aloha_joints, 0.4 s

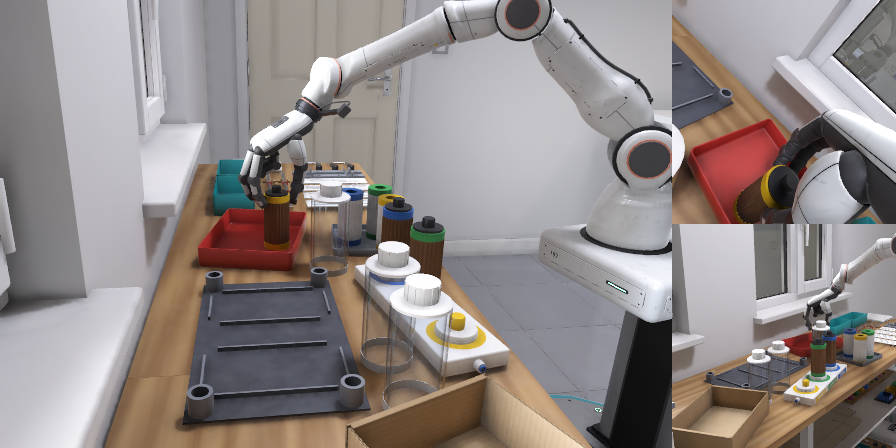R joints 41 40 76 25 48 -78, 683 -396 121, 1 0 -100, 100 1 1, 50, tips 21 29 177, 34 101 178, 9 101 178, -14 60 79, -31 60 72. Torso joints 467. Base. Camera 1004 760 484, -35 -87 -33, -93 37 3
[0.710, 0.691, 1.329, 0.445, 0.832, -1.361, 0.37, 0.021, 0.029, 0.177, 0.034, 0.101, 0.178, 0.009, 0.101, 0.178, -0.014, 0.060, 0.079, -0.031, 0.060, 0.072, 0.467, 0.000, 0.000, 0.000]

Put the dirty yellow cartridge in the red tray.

[0.709, 0.677, 1.319, 0.420, 0.854, -1.343, 0.45, 0.021, 0.024, 0.177, 0.034, 0.107, 0.178, 0.009, 0.108, 0.178, -0.014, 0.058, 0.082, -0.031, 0.059, 0.074, 0.468, 0.000, 0.000, 0.000]
